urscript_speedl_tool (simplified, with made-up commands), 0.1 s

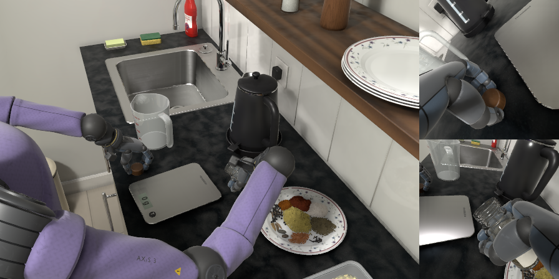R 57 709 740, -45 89 0, 16 8 98, 0, tips 17 29 103, 26 38 103, 7 38 103. L -225 793 907, -1 100 0, -82 -1 -57, 30, tips 17 -17 106, 26 -63 107, 7 -63 107. Camera 810, -1 61 80, 100 1 0

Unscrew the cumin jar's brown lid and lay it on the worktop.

right: speedl(in_tool([-0.206, -0.034, -0.121, -0.28, -0.59, 0.46]), a=5)
right: rq_move(255)
right: set_thumb([0.000, 0.000, 0.000])
right: set_index([0.000, 0.000, 0.000])
right: set_middle([0.000, 0.000, 0.000])
left: speedl(in_tool([0.000, 0.000, 0.000, 0.00, 0.00, 0.00]), a=5)
left: rq_move(206)
left: set_thumb([0.000, 0.000, 0.000])
left: set_index([0.000, 0.000, 0.000])
left: set_middle([0.000, 0.000, 0.000])
